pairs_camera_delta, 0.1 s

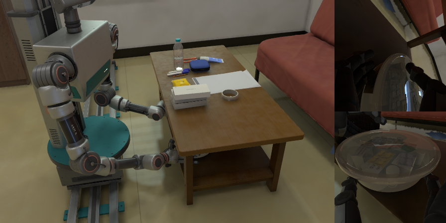R 90 211 1627, 68 -14 72, 73 26 -64, 126, tips 0 -76 145, 23 103 129, 0 73 147, -23 101 130. L 177 86 1740, 89 45 -7, 6 -26 -96, 61, tips 0 40 145, 23 -38 147, 0 -38 147, -23 -37 147. Base. Camera 1226, -5 -84 -54

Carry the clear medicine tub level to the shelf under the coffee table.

R: position x=+30 y=-1 z=+12 rotation rx=-0.1 ry=-0.7 rz=-0.6 grip=-11 thumb thumb_x=+0 thumb_y=+10 thumb_z=+4 index index_x=+0 index_y=-1 index_z=+1 middle middle_x=+0 middle_y=-32 middle_z=+6 ring ring_x=+0 ring_y=+2 ring_z=-2 | L: position x=+28 y=+6 z=+4 rotation rx=-1.0 ry=-0.6 rz=+0.2 thumb thumb_x=+0 thumb_y=+0 thumb_z=+0 index index_x=+0 index_y=+0 index_z=+0 middle middle_x=+0 middle_y=+0 middle_z=+0 ring ring_x=+0 ring_y=+17 ring_z=-2 | base forward=+0 left=+0 turn_left=+0.0
